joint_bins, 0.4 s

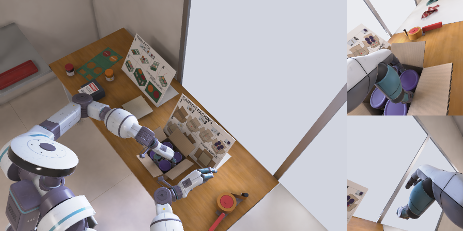R joints 111 80 -94 139 -12 -72 97, 692 -358 360, 80 -19 -57, 56 -13 82, 44, tips 21 14 153, 22 102 155, 9 54 93. L joints 87 32 -71 113 51 -67 34, 645 -88 100, -5 -5 -100, -71 70 0, 45, tips 22 -14 153, 22 -104 154, 8 -56 79. Torso joints 436. Base. Camera 139 -677 1828, 36 40 -84, 78 -62 5

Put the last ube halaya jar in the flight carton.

128 128 128 128 128 128 128 93 128 128 128 128 128 128 128 128 128 134 128 131 131 134 122 129 94 128 127 128 128 129 128 128 128 137 128 128 128 128
